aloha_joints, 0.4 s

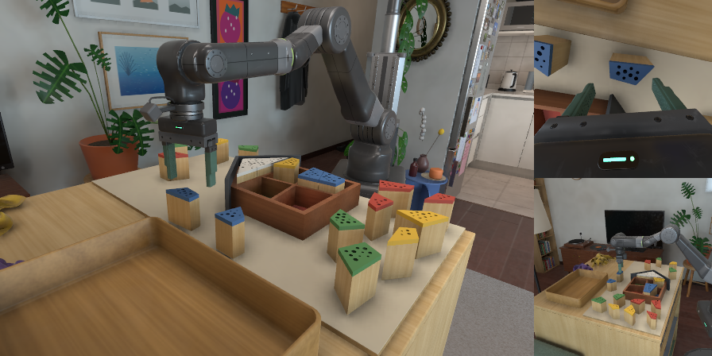R joints 21 58 36 0 87 -17, 685 -308 117, 0 1 -100, -6 -100 -1, 89. Torso joints 432. Base. Camera 1226 74 354, -87 -34 -35, -37 93 2
[0.365, 1.006, 0.628, 0.005, 1.511, -0.302, 0.81, 0.432, 0.000, 0.000, 0.000]

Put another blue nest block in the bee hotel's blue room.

[0.378, 1.087, 0.507, -0.001, 1.547, -0.218, 0.81, 0.433, 0.000, 0.000, 0.000]
